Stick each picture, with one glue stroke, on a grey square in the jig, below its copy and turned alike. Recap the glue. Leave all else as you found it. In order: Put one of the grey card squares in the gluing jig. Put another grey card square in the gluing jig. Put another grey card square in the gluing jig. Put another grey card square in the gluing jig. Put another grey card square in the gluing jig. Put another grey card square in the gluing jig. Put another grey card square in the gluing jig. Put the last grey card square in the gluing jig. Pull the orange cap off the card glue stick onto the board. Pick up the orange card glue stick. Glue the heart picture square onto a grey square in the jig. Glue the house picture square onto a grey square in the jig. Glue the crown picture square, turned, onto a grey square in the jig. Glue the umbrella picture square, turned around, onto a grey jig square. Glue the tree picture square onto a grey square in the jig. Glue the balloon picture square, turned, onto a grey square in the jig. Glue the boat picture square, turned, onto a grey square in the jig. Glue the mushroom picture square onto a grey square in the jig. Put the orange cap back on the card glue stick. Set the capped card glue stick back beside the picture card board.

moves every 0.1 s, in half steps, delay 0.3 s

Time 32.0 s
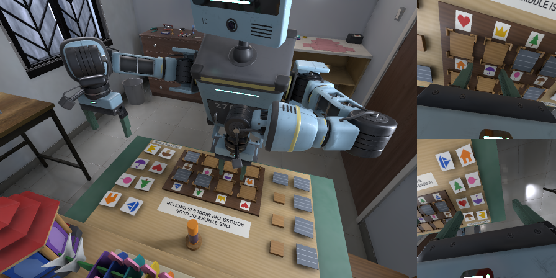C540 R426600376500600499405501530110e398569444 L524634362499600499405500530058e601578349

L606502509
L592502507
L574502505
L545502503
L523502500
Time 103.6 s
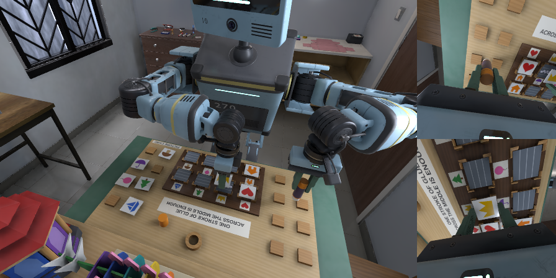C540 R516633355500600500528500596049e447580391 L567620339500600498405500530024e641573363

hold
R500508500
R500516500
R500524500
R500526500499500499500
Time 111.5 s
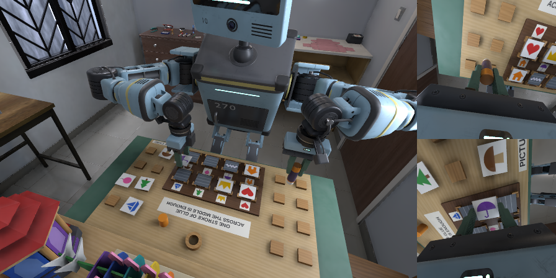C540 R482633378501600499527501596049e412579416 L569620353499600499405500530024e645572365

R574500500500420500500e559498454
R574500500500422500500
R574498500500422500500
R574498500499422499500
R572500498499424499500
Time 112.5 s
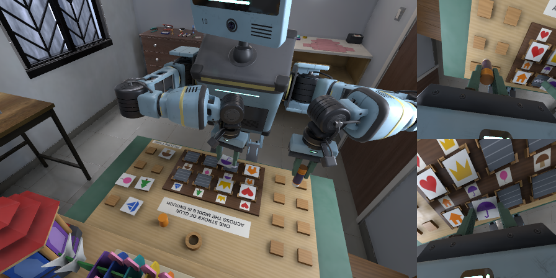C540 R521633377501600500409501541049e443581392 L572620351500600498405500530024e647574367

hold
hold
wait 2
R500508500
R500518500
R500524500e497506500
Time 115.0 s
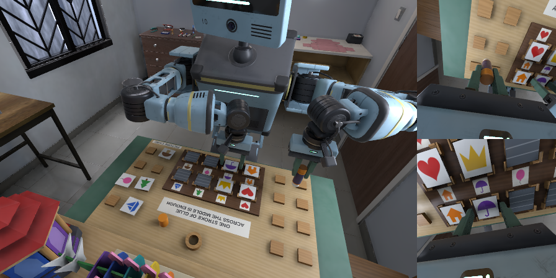C540 R524637377501600499405501530058e447583390 L571620351500600498405500530024e647574367

R404500472 L394504510e405474451
R394502471500496500500 L390504512e398480455
R394502471 L391504513e395488461
R394502471500496500500 L393502512e395490469
R392502469 L393502512e395490478
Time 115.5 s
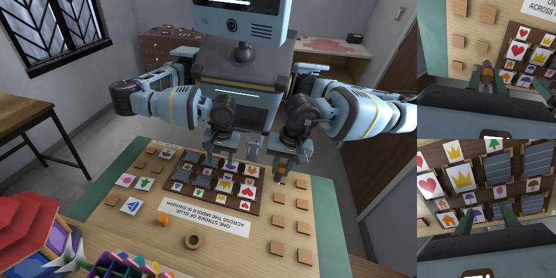C540 R510632373501600499404501529058e435581396 L554621354500600498405500530024e631570358

R392504469501496501500 L394504513e394494485
R394502468 L394504513e395496492
R394502468499496501500 L393504512e391500499
R395502469 L394504510e398500506
R401502472500496500500 L400502510
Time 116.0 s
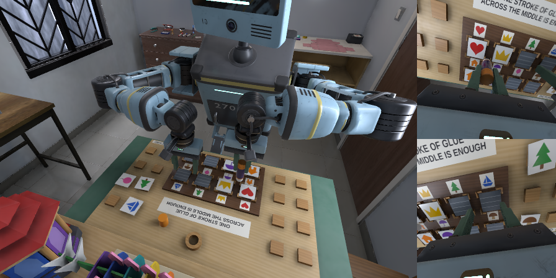C540 R481633365501600499403501525058e417583410 L525622358500600499405500530024e602567351

R419502476 L418502509
R439504482 L442504507
R466500489 L469502503
R487500496 L486500500
R499500499 L496500499
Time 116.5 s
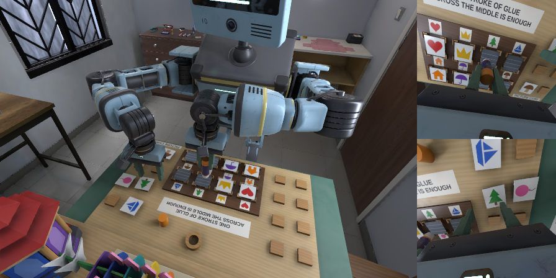C540 R454633358501600499402501522058e408584420 L498623362500600499405500530024e575567353

hold
hold
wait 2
R500508500 L500506500
R500518500 L500512500
R500526500 L500516500
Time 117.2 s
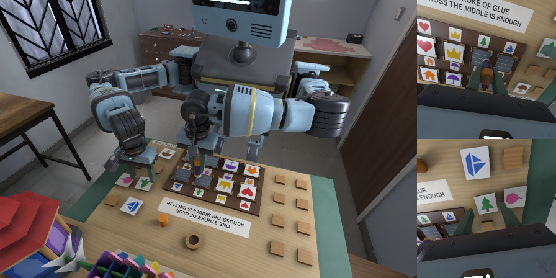C540 R449634357501600499403501522058e407585422 L493623362499600499405500530024e571568354

R500526500500498500500 L500516500
R500520500 L501514501
R500510500
R500504500 L500504500
hold
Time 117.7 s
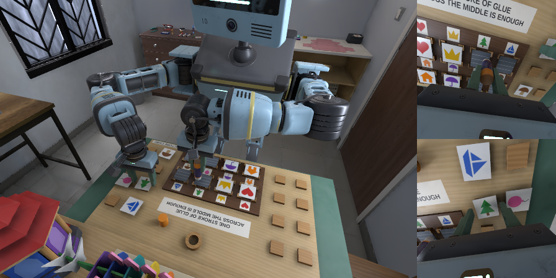C540 R449639356501600499402501521058e407587422 L493627362500600499405500530024e571570354

R500500500500500500489
hold
hold
R500500500500500500496
hold
hold
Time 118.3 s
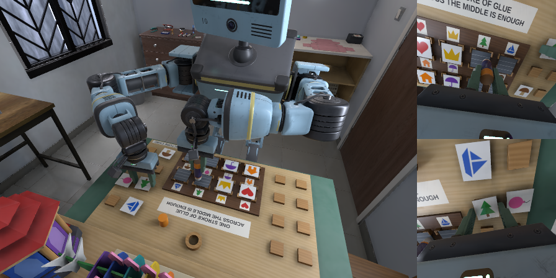C540 R449639357501600499402501521049e407588422 L493627362499600498405500530024e571570354

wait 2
R499494499 L507504499
R499484499 L516504496
R501472499 L528504491e525494494
R504468499 L535504490
R511476500500502500500 L534504491
R521490501 L527500493
R540496503500502500500 L517488494
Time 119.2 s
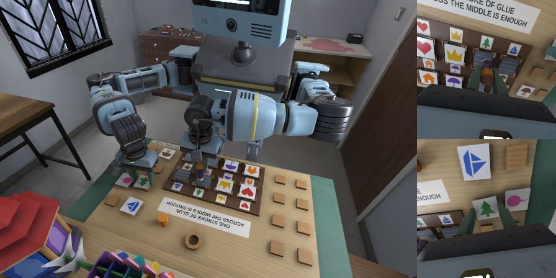C540 R449637357501600499402501521049e407586422 L495627362499600499405499530024e574569353

R557498505500502500500e520492474 L514474494
R576498508500504500500e530492464 L535472490
R592498509500504500500e535496459 L565482483
R605498508500506500500e548494452 L590490474e589492495
R609502509500506500500e553496449 L603496470
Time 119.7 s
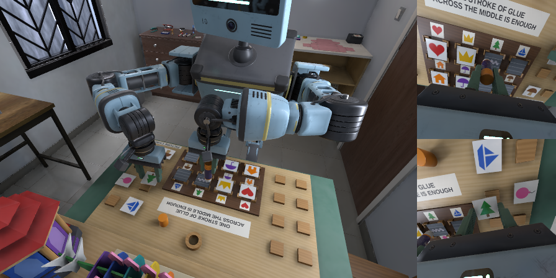C540 R458633357501600499403501523049e409584418 L502624359499600499405500530024e580568352

R608498508500506500500e558492450 L606492470
R602502511501504499500 L607498471
R582498508500504500500 L603496470
R559500505 L599496471
R531500503 L579498477
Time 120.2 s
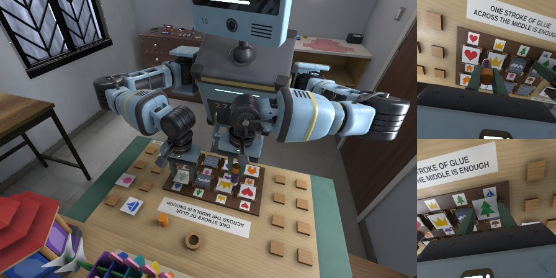C540 R485633359500600499404500528049e422583405 L526621352499600498405500530024e603567351

R511502500 L552498484
R500502500500500497500 L525498491
hold
R500500500500500500500 L500500500
hold
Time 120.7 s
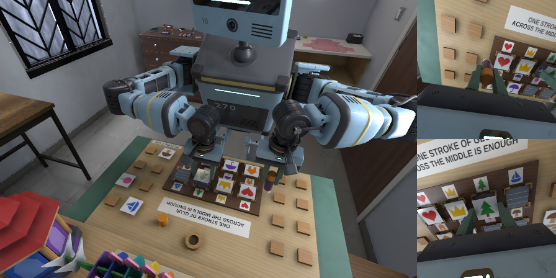C540 R499633360500600499405500530049e431582398 L547621345499600499405499530024e625570355

hold
hold
R500508500
R500518500
R500524500
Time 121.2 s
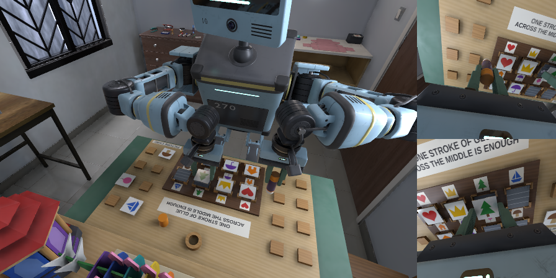C540 R499633360500600499405501530049e431583398 L549620345500600498405500530024e626570356

R500526500
R500520500
R500510500
hold
hold
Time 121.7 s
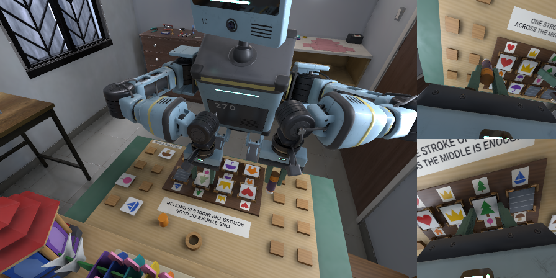C540 R499638360500600499405500530049e431585398 L549620345500600498405500530024e626570356

R500504500
hold
hold
R500502500
R500500500500500500510
R500500500500500500509
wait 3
R500492500
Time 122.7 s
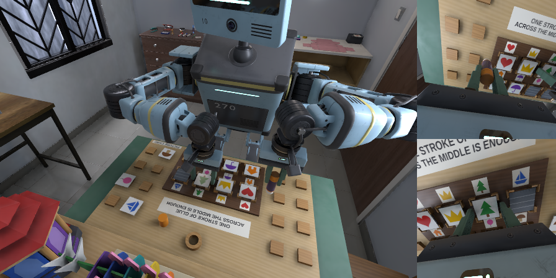C540 R499638360500600499405501530058e431585398 L549620345500600498405500530024e626570356

R500484500 L499500501
R496474499 L490500507
R484468499 L477500517e480492494
R453476499 L456502536e465484490
R424490500 L435504551
R402500499 L423504558
R393504498e432502557 L420504561
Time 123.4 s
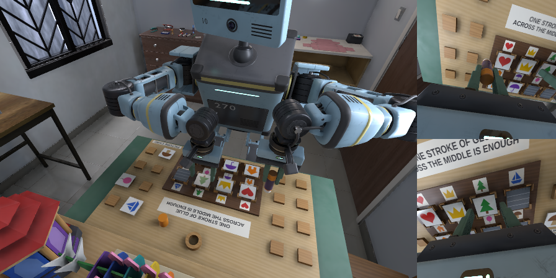C540 R497633360500600499405501530058e430583399 L547620346499600499405500530024e624570355

R390502498e439496558 L423504561
R390502498 L423504561
R390504498 L423504561
R388506499 L423506561
R390500498 L423502561e412490509
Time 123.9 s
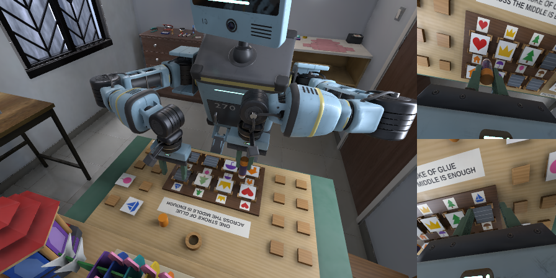C540 R472632360501600499405501530058e414583412 L528622362500600498405500530024e604566351

R394502499 L425502558e415488515
R412502500 L438502548
R435500498 L452502537
R462502499 L473502521501500501500
R482502499 L489502509
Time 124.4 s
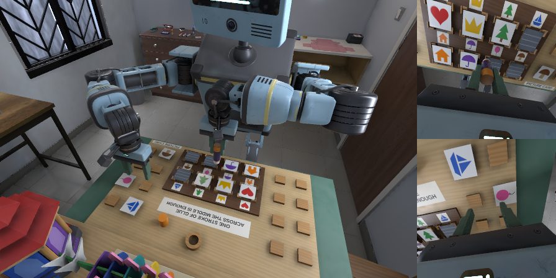C540 R442633360501600499405501530058e403585427 L508623379500600499405500530024e580564353

hold
hold
L500500500
hold
hold
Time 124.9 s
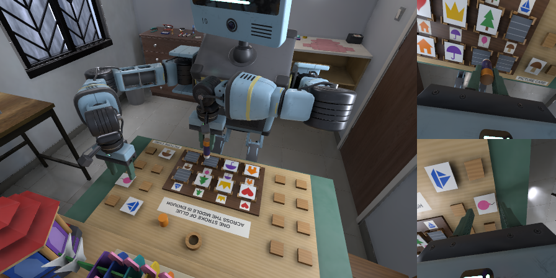C540 R432633360500600499405501530058e401586431 L501623385499600499405500530024e572564355

R500508500 L500506500
R500518500 L500512500
R500526500 L500516500
R500526500 L500516500
R500518500 L500514500
R500510500 L500508500
hold
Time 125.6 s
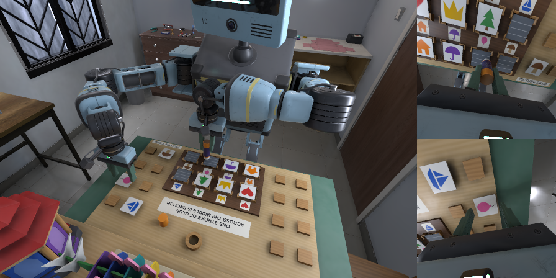C540 R432637360500600499405501530058e401587431 L501625385499600499405500530024e572565355

R500502500500502500500
R500500500500502500489e500492500
hold
R500500500
R500500500500500500496
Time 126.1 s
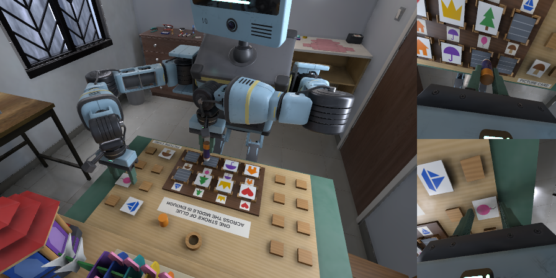C540 R432639360500600499405501530058e401588431 L501627385499600499405500530024e572566355

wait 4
R499494499 L507504499
R499484499 L516504496
R501472499 L528504491
R503468500 L535504490
R511478503500506500500 L532504490
